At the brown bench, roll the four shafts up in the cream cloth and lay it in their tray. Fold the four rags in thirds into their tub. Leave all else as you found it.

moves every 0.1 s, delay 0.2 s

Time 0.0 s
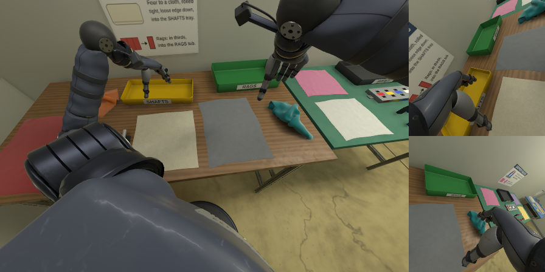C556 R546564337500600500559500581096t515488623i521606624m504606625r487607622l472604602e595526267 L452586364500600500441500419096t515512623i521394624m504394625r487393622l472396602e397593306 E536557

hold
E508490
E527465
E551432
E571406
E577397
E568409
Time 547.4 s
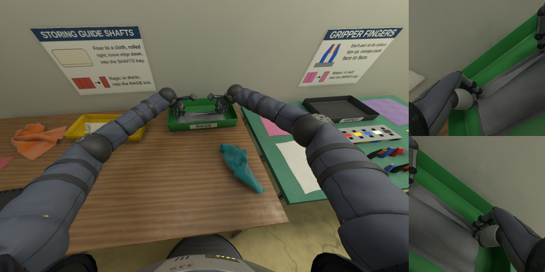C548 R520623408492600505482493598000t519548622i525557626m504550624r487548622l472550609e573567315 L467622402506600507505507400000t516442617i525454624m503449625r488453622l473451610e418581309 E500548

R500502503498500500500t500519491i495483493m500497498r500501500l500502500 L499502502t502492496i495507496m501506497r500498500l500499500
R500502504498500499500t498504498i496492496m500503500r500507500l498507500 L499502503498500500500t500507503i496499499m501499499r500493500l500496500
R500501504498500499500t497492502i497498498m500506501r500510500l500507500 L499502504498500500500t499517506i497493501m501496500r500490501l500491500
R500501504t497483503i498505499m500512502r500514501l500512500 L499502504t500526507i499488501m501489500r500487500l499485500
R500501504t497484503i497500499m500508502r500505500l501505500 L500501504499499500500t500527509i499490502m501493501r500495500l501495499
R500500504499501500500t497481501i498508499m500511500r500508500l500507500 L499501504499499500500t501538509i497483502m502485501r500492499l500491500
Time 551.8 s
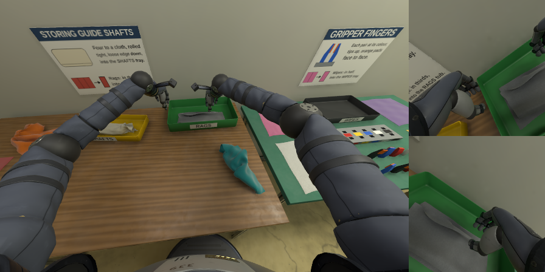C548 R503613405493600503488496599030t515524624i521569625m504569625r487570622l472572609e561561318 L448602396506599512504512401030t515476625i521431625m504430626r487430622l473428609e397573301 E500548

R485507496 L483495490501500500500
R489509497 L488496493
R493510498 L493498496
R497511499
R500511499
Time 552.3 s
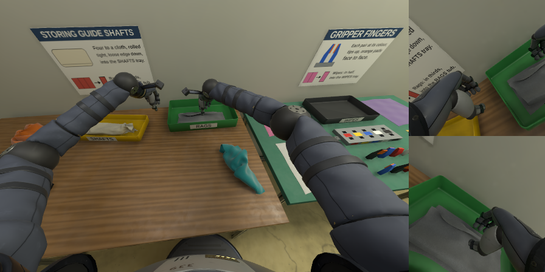C548 R495618403493600503488496599030t515524624i521569625m504569625r487570622l472572609e555563318 L439599391507599514504514401030t515476625i521431625m504430626r487430622l473428609e391573296 E500548

R500507499 L500500500
R500502500
hold
hold
Rt500504500i500496500m500496500r500495500l500496500
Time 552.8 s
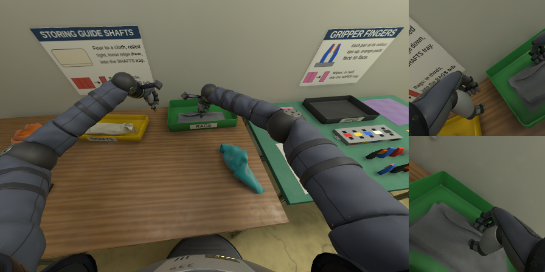C548 R494621403493600503489496599030t515524624i521569625m504569625r487570622l472572609e555565317 L439600391507599514504513401030t515476625i521431625m504430626r487430622l473428609e390573295 E500548

Rm500495500r500494500l500495500
Rt500504500i500495500m500495500l500495500
Ri500499500m500499500r500495500l501495500
Rt501512497i499494498m500497499r500496500l501495500
Rt500503500i500498500m500499500
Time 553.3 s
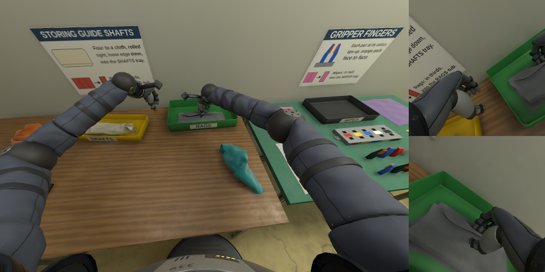C548 R494621403493600503488496599021t515529624i521565625m504564625r487564622l472566610e555565317 L439600391506599514504513401030t515476625i521431625m504430626r487430622l473428609e390573295 E500548

Rt501511497i500493499m500496499r500497500l500497500
Rt500499500i500501500m501500500r500499500l500499500
Rt500508498i500497499m500497499r500498500l500498500
Rt499495502i500502501m500501501r500498500
Rt500507498i500495499m500498499
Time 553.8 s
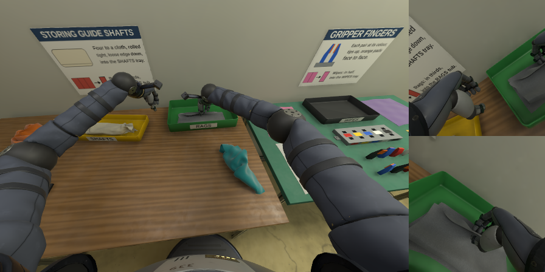C548 R494621403493600503488496599009t516537622i521560624m504562624r487560622l473561610e555565317 L439600391506599514504513401030t515476625i521431625m504430626r487430622l473428609e390573295 E500548

Rt502517492i499489496m500495498r500498500l500498500
Rt503526488i499485494m500492497
Rt503520491
Rt503519491r500499500
Rt503519490i500487495m501494498r500498500l500498500
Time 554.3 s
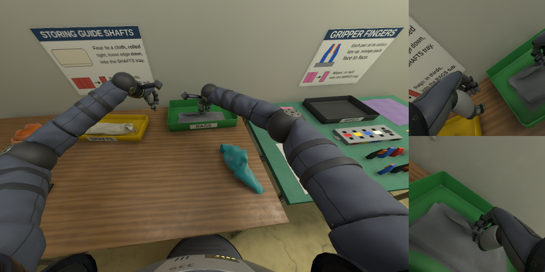C548 R494621403493600503488496599000t516544621i521557624m504559624r487557622l473559610e555565317 L439600391506599514504513401030t515476625i521431625m504430626r487430622l473428609e390573295 E500548

Rt503520490i499486495m501493498
R500496499r500498500
R500492498i499485495l500499500e502492502
R501490497i500484494m500493497r500498500l500498500
R501490497t503521489
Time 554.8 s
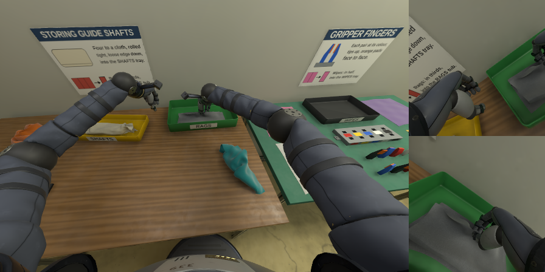C548 R494620402493600503488497599000t516545621i520557624m504557624r487555622l472557610e555565317 L439600391507599514504513401030t515476625i521431625m504430626r487430622l473428609e390573295 E500548

R501491496t503522489m501492497
R501491495501500500500r500499500
R501491494502500500500i498484493l500499500
R500491494t502522489r500499500
R501491494501500500500i498483493
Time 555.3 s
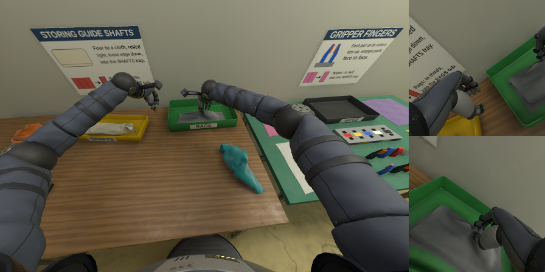C548 R494615400493600504488495599000t516545621i522557625m504556624r487553622l472555610e560561318 L439600391507599514504513401030t515476625i521431625m504430626r487430622l473428609e390573295 E500548

R500492494501500500500
R501495497
hold
R500499500
hold
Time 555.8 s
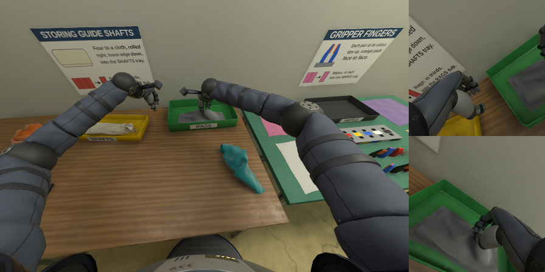C548 R495612398493600506489493599000t515545621i519557625m504556624r487552622l472554610e562559318 L439600391506599514504513401030t515476625i521431625m504430626r487430622l473428609e390573295 E500548

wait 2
R500495497501500500500
R501490495502500501500
R501487493
R501487493501500500500
R501487493502500500500
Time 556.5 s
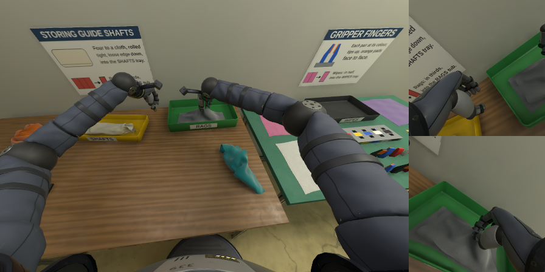C548 R495609397492599507489492599000t515545621i519557625m504556624r487552622l472554610e565558317 L439600391507599514504513401030t515476625i521431625m504430626r487430622l473428609e390573295 E500548

R501488493
R501488493501500500500
R501488492501500500500e506491500
R501489491502500500500e508490500
R501489491
